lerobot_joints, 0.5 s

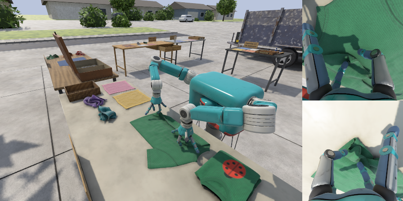R joints 107 69 -96 121 -77 72 151, 409 -227 44, 0 1 -100, -13 99 1, 36, tips 0 -25 123, 92 0 112, 0 25 123, -92 0 112. L joints 111 48 -98 111 -75 69 87, 417 114 27, -1 1 -100, 99 13 -1, 37, tips 0 25 123, 96 0 108, 0 -25 123, -96 0 109. Torso joints 297. Base. Camera 862 562 640, -40 -78 -49, -89 46 -1
{"right_j1.pos": 106.5, "right_j2.pos": 69.4, "right_j3.pos": -96.2, "right_j4.pos": 120.7, "right_j5.pos": -77.0, "right_j6.pos": 72.3, "right_j7.pos": 151.4, "right_grip.pos": 29, "right_thumb_x.pos": 0.0, "right_thumb_y.pos": -24.8, "right_thumb_z.pos": 123.2, "right_index_x.pos": 92.0, "right_index_y.pos": 0.0, "right_index_z.pos": 112.2, "right_middle_x.pos": 0.0, "right_middle_y.pos": 24.8, "right_middle_z.pos": 123.5, "right_ring_x.pos": -92.1, "right_ring_y.pos": 0.0, "right_ring_z.pos": 112.1, "left_j1.pos": 110.7, "left_j2.pos": 47.7, "left_j3.pos": -98.3, "left_j4.pos": 110.6, "left_j5.pos": -74.6, "left_j6.pos": 68.6, "left_j7.pos": 87.1, "left_grip.pos": 29, "left_thumb_x.pos": 0.0, "left_thumb_y.pos": 24.8, "left_thumb_z.pos": 123.3, "left_index_x.pos": 96.4, "left_index_y.pos": 0.0, "left_index_z.pos": 108.4, "left_middle_x.pos": 0.0, "left_middle_y.pos": -25.2, "left_middle_z.pos": 123.2, "left_ring_x.pos": -96.0, "left_ring_y.pos": 0.0, "left_ring_z.pos": 108.6, "t1.pos": 297.3, "forward.pos": 0.0, "left.pos": 0.0, "turn_left.pos": 0.0}

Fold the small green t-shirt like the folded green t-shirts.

{"right_j1.pos": 106.5, "right_j2.pos": 70.3, "right_j3.pos": -94.3, "right_j4.pos": 121.2, "right_j5.pos": -75.8, "right_j6.pos": 74.1, "right_j7.pos": 138.9, "right_grip.pos": 14, "right_thumb_x.pos": 0.0, "right_thumb_y.pos": -14.9, "right_thumb_z.pos": 120.6, "right_index_x.pos": 95.0, "right_index_y.pos": 0.0, "right_index_z.pos": 109.2, "right_middle_x.pos": 0.0, "right_middle_y.pos": 12.0, "right_middle_z.pos": 119.4, "right_ring_x.pos": -95.1, "right_ring_y.pos": 0.0, "right_ring_z.pos": 109.1, "left_j1.pos": 109.2, "left_j2.pos": 46.7, "left_j3.pos": -98.5, "left_j4.pos": 106.5, "left_j5.pos": -74.8, "left_j6.pos": 68.8, "left_j7.pos": 83.9, "left_grip.pos": 22, "left_thumb_x.pos": 0.0, "left_thumb_y.pos": 22.2, "left_thumb_z.pos": 122.8, "left_index_x.pos": 96.5, "left_index_y.pos": 0.0, "left_index_z.pos": 108.1, "left_middle_x.pos": 0.0, "left_middle_y.pos": -22.2, "left_middle_z.pos": 123.0, "left_ring_x.pos": -96.7, "left_ring_y.pos": 0.0, "left_ring_z.pos": 108.0, "t1.pos": 297.3, "forward.pos": 0.0, "left.pos": 0.0, "turn_left.pos": 0.0}
